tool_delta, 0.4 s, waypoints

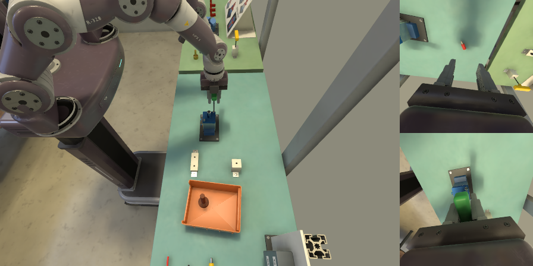R 23 574 518, 0 100 0, 100 0 -2, 24. L 10 553 740, 19 98 2, 5 -3 100, 50. Base. Camera 1602, -5 85 53, 100 6 0

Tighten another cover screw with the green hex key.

R500500500501500398476 L500500500 B500500500
